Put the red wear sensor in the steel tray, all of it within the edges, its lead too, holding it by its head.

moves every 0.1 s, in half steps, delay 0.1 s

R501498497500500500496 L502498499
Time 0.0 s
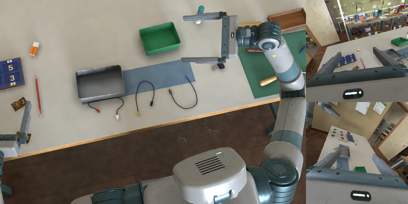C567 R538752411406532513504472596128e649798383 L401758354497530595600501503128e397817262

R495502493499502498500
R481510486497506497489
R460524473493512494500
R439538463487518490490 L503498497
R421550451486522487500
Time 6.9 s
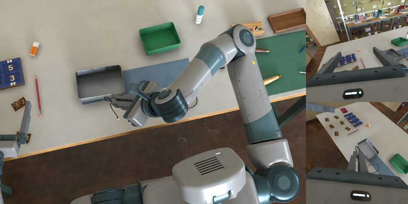C567 R484762359443575533550500587008e577735396 L401758354497530595600501503128e397817263

R500458565501486502500
R500480576501486502500
R498492581501486502500
R498496581502486504500
R498498577502488504500
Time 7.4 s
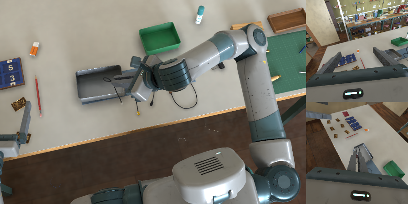C567 R484753374439575527540500592008e587737399 L401758354497530595600501503128e397817263

R500498565501490502500
R499498555501492502500
R500498537501492502500
R501498523
R503498512
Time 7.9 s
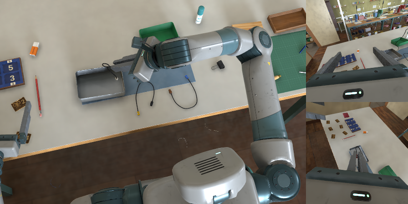C567 R483753386436574522533500594008e594744401 L401758354497530595600501503128e397817263

R502498506
hold
hold
hold
hold
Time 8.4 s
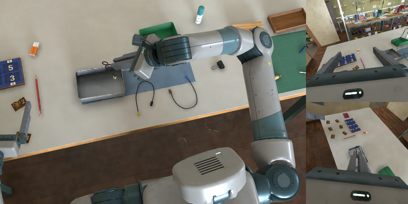C567 R483753387436573522533500594008e595744401 L401758354497530595600501503128e397817263

hold
hold
hold
hold
hold
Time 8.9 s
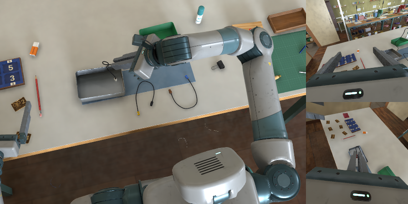C567 R483753387436573522533500594008e595744401 L401758354497530595600501503128e397817263

hold
hold
hold
hold
hold
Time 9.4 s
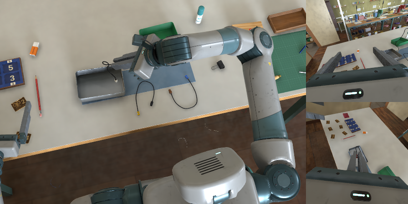C567 R483753387436573522533500594008e595744401 L401758354497530595600501503128e397817263

hold
hold
hold
hold
hold
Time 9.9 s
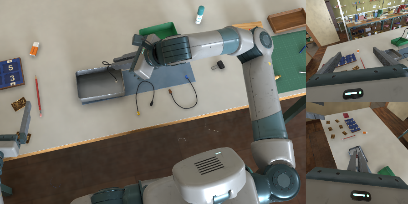C567 R483753387436573522533500594008e595744401 L401758354497530595600501503128e397817263

hold
hold
hold
R503516497
R501540497
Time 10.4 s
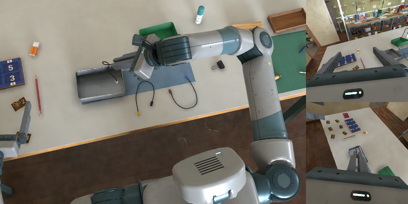C567 R483753387436573522533500594008e595744401 L401758354497530595600501503128e397817263

R499574498
R493602499
R476618499
R456626499
R441626499
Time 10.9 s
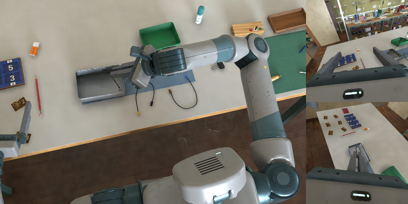C567 R480771388436573522533500594008e595755402 L401758354497530595600501503128e397817263

R431624501
R432622505
R435618510
R442612518
R450606526
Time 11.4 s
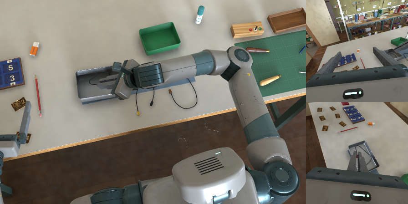C567 R466797389436574522533500594008e587773400 L401758354497530595600501503128e397817263

R455600532
R460592534e482550484
R471578528
R482558519
R493536509
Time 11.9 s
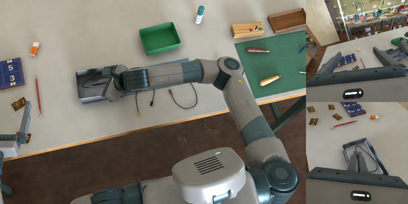C567 R458816395436574522533500595008e582785396 L401758354497530595600501503128e397817263

R499516503
hold
hold
hold
R502500499499500498512
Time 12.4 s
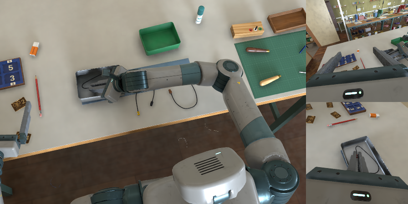C567 R457819396436573522533500594008e582788395 L401758354497530595600501503128e397817263

hold
hold
R504488498
R506474498500500500505
R511448495
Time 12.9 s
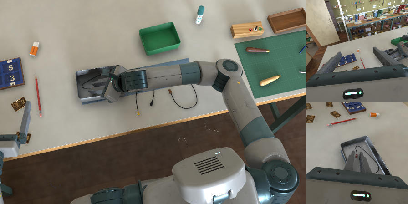C567 R457819396436574522533500594025e582787395 L401758354497530595600501503128e397817263

R517424493501500502519
R525402492
R530388489500500500519
R536386487
R538390486500500500507
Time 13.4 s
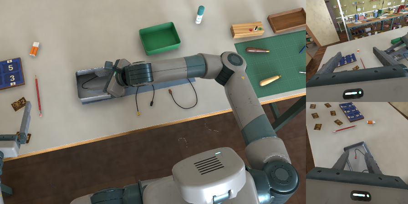C567 R461802395436573522533500594063e583779398 L401758354497530595600501503128e397817263

R534408488
R526430489
R517456493
R508476494
hold
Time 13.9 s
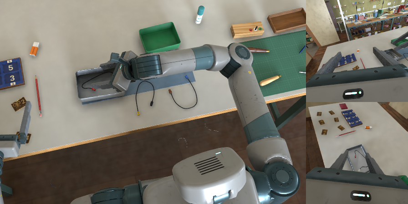C567 R466787393436573522533500594070e585768400 L401758354497530595600501503128e397817263

hold
hold
hold
hold
hold
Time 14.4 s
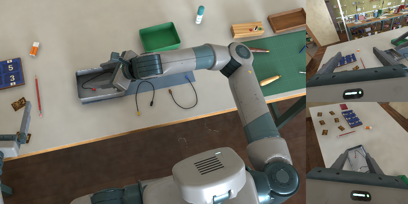C567 R466786393436574522533500594070e585767400 L401758354497530595600501503128e397817263

hold
hold
hold
hold
hold
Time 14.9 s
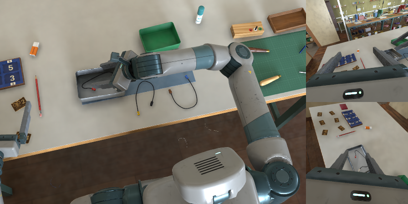C567 R466786393436574522533500594070e585767400 L401758354497530595600501503128e397817263

done
